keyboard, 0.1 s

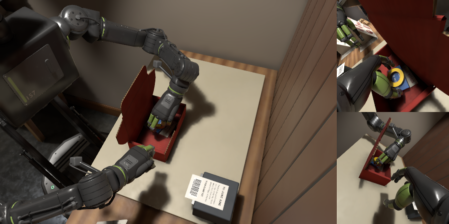R -109 765 351, 15 97 21, 57 -26 78, 60, tips 15 9 124, 23 85 126, 6 84 125, -10 40 66, -22 39 59. L -60 837 563, -13 99 9, 57 0 82, 70, tips 15 -4 124, 24 -89 126, 6 -89 125, -10 -42 64, -22 -40 58. Base. Camera 895, -3 81 58, 100 3 0

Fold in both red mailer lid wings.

R> x1 L> r3 s1 ring 0 1 1
